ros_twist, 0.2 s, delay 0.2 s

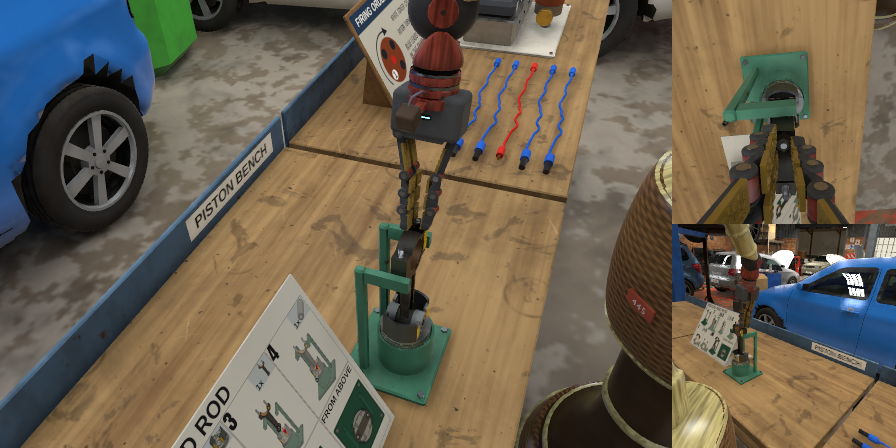R 571 -97 292, 14 15 -98, -72 69 0, 12. Base. Camera 845 473 814, -20 -73 -65, -95 30 -5

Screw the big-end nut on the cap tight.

twist: {linear: {x: 0.003, y: -0.003, z: -0.001}, angular: {x: 0.17, y: 0.17, z: -1.30}}
gripper: {position: 0.027}
cmd_vel: {linear: {x: 0.000, y: 0.000}, angular: {z: 0.00}}
